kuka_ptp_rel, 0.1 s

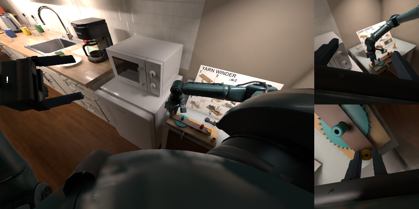R joints 43 60 -64 105 65 -80 36, 403 -310 882, -1 -1 -100, -9 100 -1, 22. L joints 35 10 -1 113 97 -89 126, 413 51 1260, -2 -100 -7, -92 4 -38, 110. Torso joints 494. Base. Head -28 49. Camera 99 -36 1419, 59 -31 -75, -46 -89 0

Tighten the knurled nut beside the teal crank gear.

R: GRIP(12.4)
